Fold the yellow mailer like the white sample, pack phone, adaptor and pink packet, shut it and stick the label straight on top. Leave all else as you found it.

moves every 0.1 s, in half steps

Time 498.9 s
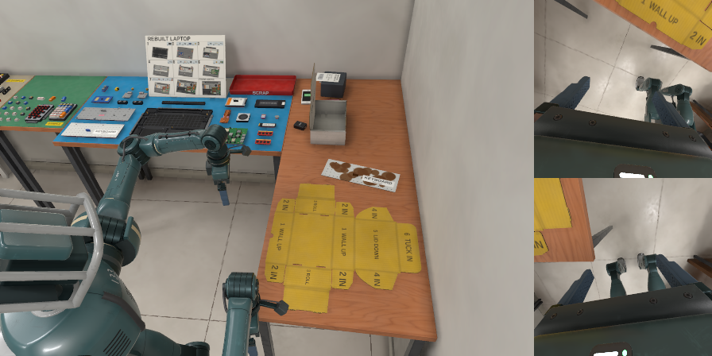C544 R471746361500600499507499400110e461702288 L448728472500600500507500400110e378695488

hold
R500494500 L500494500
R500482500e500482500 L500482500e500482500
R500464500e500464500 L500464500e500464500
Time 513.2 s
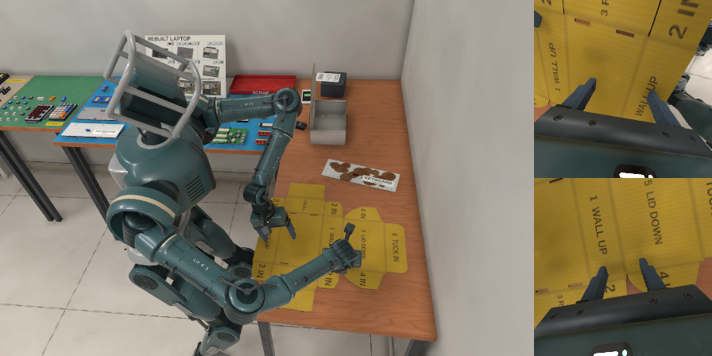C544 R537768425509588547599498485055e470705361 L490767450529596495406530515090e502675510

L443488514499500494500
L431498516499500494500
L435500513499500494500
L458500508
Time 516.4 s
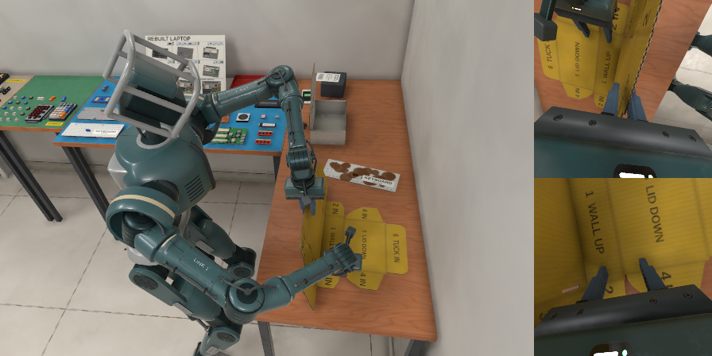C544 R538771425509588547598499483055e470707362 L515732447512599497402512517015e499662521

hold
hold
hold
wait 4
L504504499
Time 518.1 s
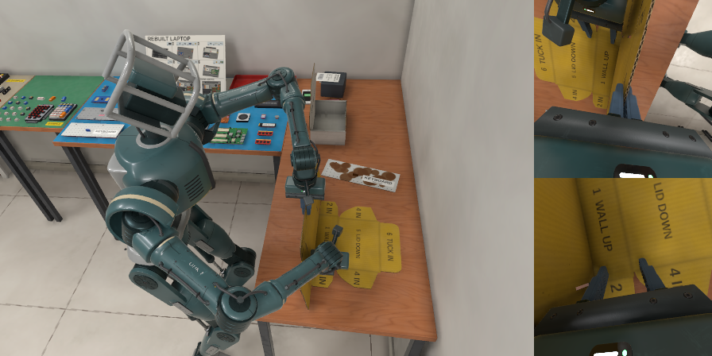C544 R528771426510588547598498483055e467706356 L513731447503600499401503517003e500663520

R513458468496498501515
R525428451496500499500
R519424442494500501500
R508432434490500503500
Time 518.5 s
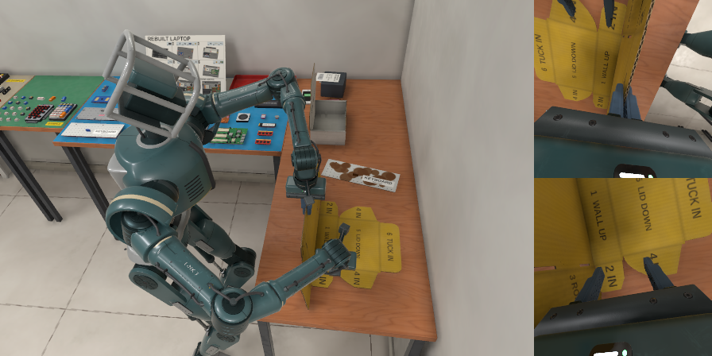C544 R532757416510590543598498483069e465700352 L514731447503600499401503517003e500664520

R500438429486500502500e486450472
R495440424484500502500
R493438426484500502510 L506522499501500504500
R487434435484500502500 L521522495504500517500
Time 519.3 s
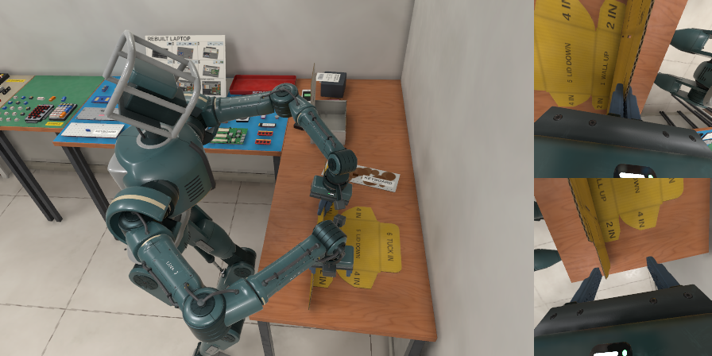C544 R523728392508597521598496483079e457682341 L525731445474596504405473517003e501671509

R495486495 L542540490506500527500
R502502498500500502500 L532540490505500521500
L515538494504500515500
L494530497502500500500
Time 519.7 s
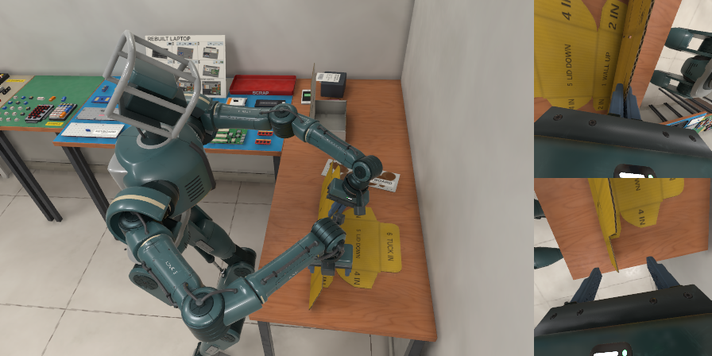C544 R523727392507598520598496483079e456681341 L531733445461592506409460515003e499678493

L476522501498500486500
L463516505497500477500
R502502500 L452510507496500473500e509460578
L444508508496500469500
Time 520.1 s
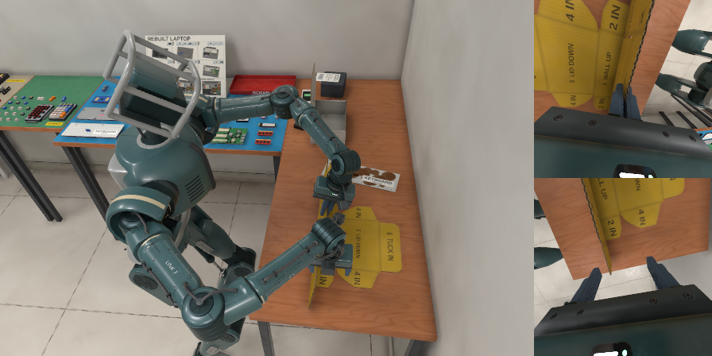C544 R523727392507598520598496483079e457681341 L525731446480598503403479516003e501671507

L438506509495502467500
L438506511495502467500
L440508511495502467500
L444510512495500467500
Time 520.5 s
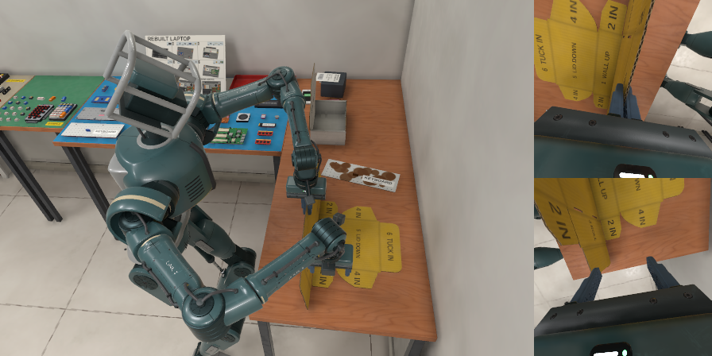C544 R523727392507598520598497483079e456681341 L512731447506600498402506517003e499662520

L446512512495500467500e486460514
L446514510496500469500e488464500
L446518510499500482500e493480493
L444522510502500498500
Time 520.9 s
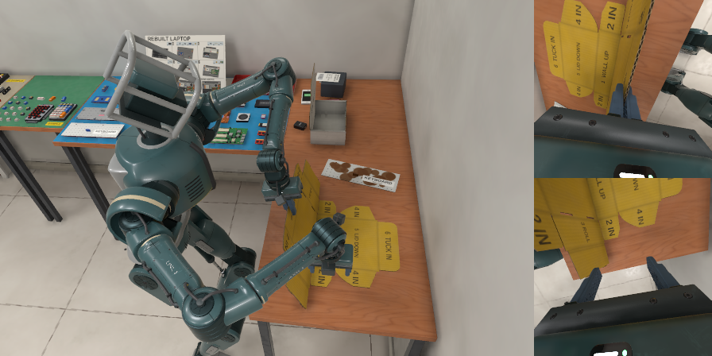C544 R523727392507598520598496483079e457681341 L501734449525597495405526516003e497656522

L446530510504500513500
L450536511505502523500
L460540508506502529500
L475544504507500533500
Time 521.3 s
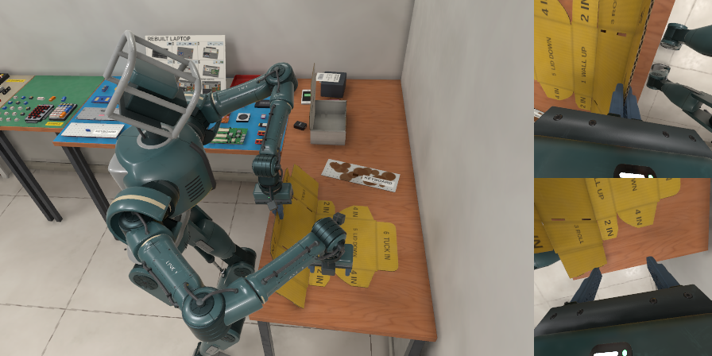C544 R523727392507598520598496483079e457681341 L491741451510599497402510517003e498660521

L494550501507500533500
L508556499507500535500
R493504503 L519560497507500535500
R485506506500500502500 L527560496507500533500e511562483
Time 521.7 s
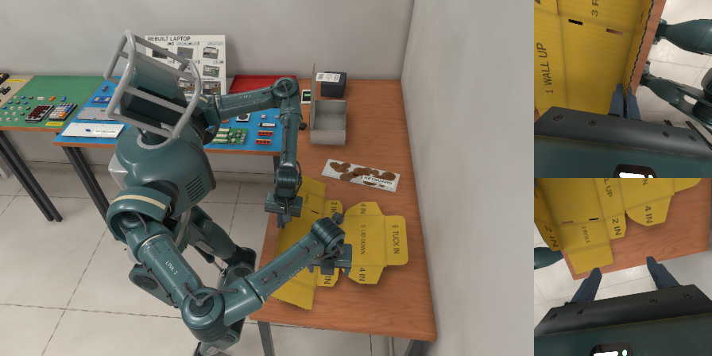C544 R522728392507598520599497483079e456681341 L493753451485599502403485517003e501672521

R481508507498500502500 L531558494508500531500e508560475
R478510509498500502500 L533556495508500531500e506564471
R478510509 L529550494508498531500e501562466
R480508509500500502500 L525542494508498531500e498554461
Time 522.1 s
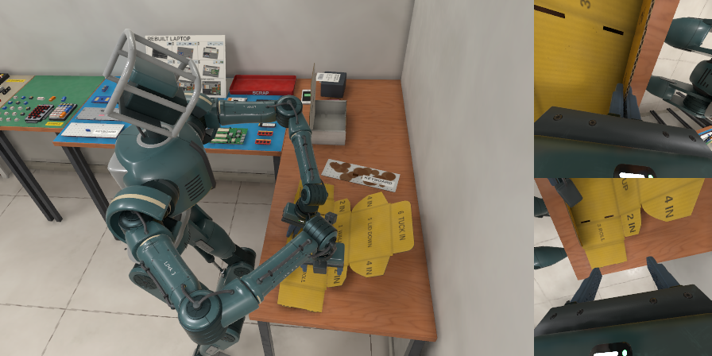C544 R517729394506598519599497483079e455681340 L500764450462592506409461516003e502686515

R478508509499500504500 L517532496506500529500
R478508509 L508522497504500525500
R480506509498500502500 L504510499504500517500
R478508509
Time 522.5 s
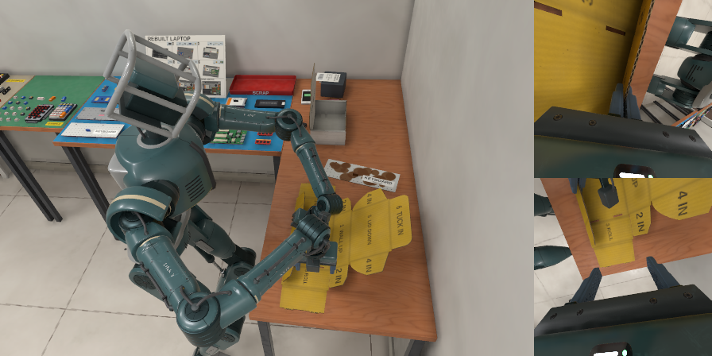C544 R513731396504598518599499483079e454682339 L501768449448585509416447515003e502694508

R478510509498500502500 L498502502499500490500
R479508507 L496500501498500473500
R485506506500500502500 L493500503495500465500
L492500503495500465500e504454527
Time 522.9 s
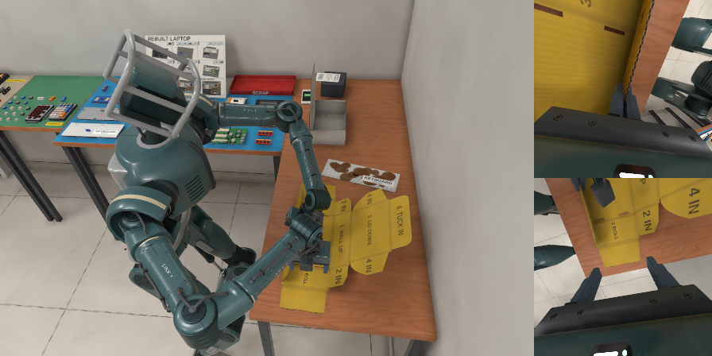C544 R509733398503598517599500483079e453682338 L500767449466594506408465516003e502689513

Re500494500 L491502505495498465500e501456518
L491502505495498465500
L491504505495500463500
L491504505495500463500
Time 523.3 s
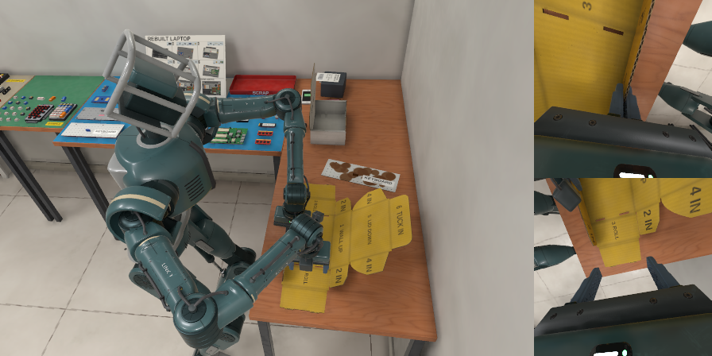C544 R509733398503598517599500483079e453681338 L499767450493600500402493517003e502680516

L493506505495500465500
L493506505497500467500
L493508507497500465500
L491508507497500465500e496482469
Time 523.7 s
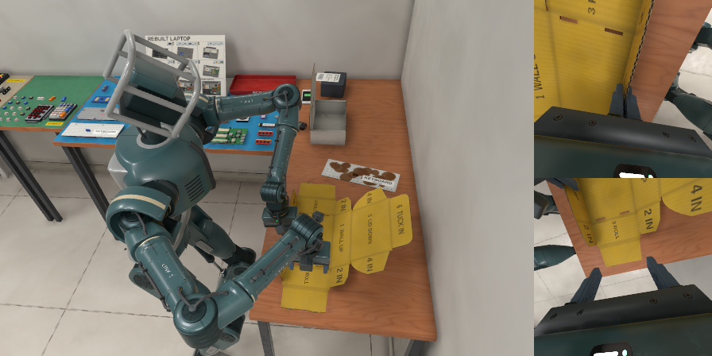C544 R509733398503598518599500483079e453681338 L497767450520598496404521516003e502674515

L491510507497500465500
L491510507497500465521
L493508505497500477500
L498504500499500492500
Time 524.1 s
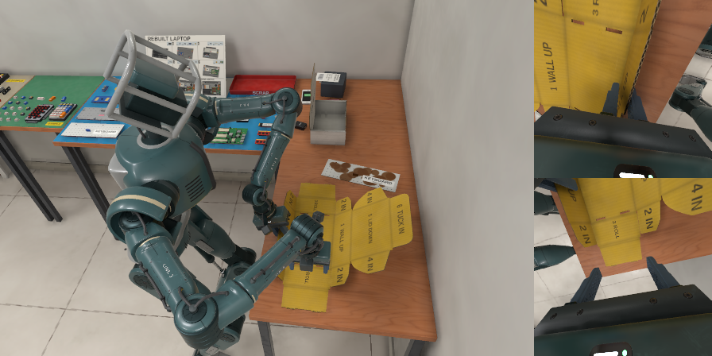C544 R509733398503598518599500483079e453682338 L496768450540591492410541515021e502674509

hold
L498498500
L488472502
R500500502 L473438506500500500476
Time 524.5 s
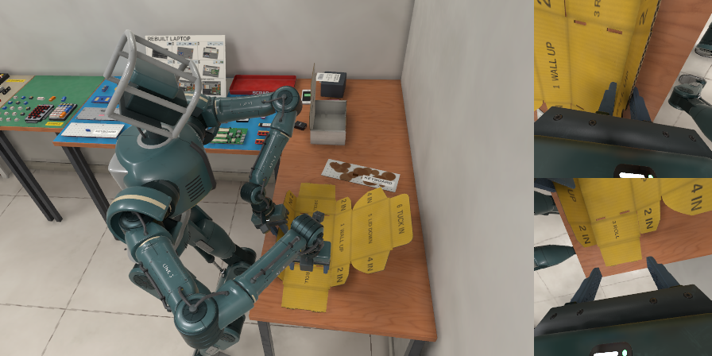C544 R509733398503598518599500483079e453681338 L494764451540591493410541515024e501672508

R502510527 L467426521499494504500e491444523
R505524563498500500500 L470436538499486510500
R508532584 L482462554498478514500
R509534590498500502500 L491486563496474516500
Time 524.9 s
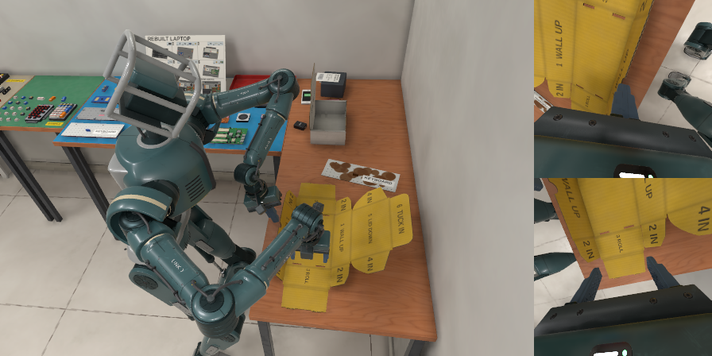C544 R511738411503599516599500483079e460683344 L489752460534594496406534504000e500663517

R509534588498500502500e558508557 L495496564495472518500
R509534588498500500500e554506560 L495498564495472520500
R508538584 L494500566495472520500
R508546582498500500500 L496500566497470520500
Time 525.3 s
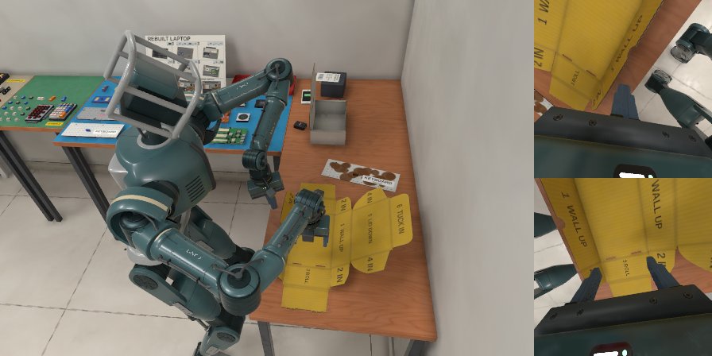C544 R513746429502599515599500483079e471685356 L487752474521598498404520482000e497664536

R507560566 L496502566497472518500
R505576549 L498506570495472518500e461506589
R504586531 L501522575496480514500e457522591
R503590521 L509538576e452556594
